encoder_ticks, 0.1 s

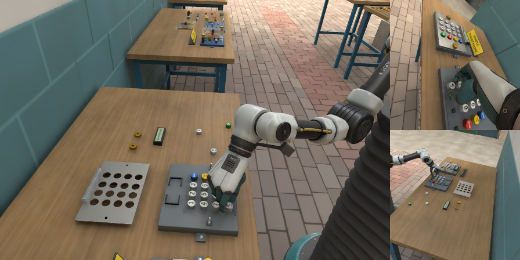R joints 36 -6 74 10 -76 -24, 619 -139 46, 0 0 -100, 90 45 0, 16, tips 15 25 124, 15 67 125, 7 44 64, -9 41 57, -22 41 51. Torso joints 402. Base. Camera 914 244 608, -37 -73 -58, -90 44 2
2461,1984,2889,2164,1185,1774,16,15,25,124,15,67,125,7,44,64,-9,41,57,-22,41,51,402,0,0,2048

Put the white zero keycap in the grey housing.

2459,2004,2929,2183,1147,1777,20,15,23,124,15,72,125,6,43,73,-9,40,64,-21,40,55,402,0,0,2048
